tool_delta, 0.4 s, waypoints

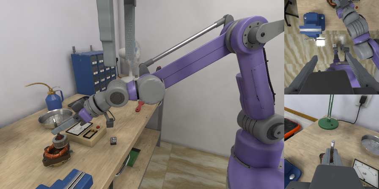R -275 284 377, -85 53 -7, -9 0 100, 7. L -38 31 264, 0 100 0, 26 0 97, 80. Camera 411, 1 38 92, 100 -1 0

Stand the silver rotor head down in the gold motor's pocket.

R495500529500500500493 L500500500
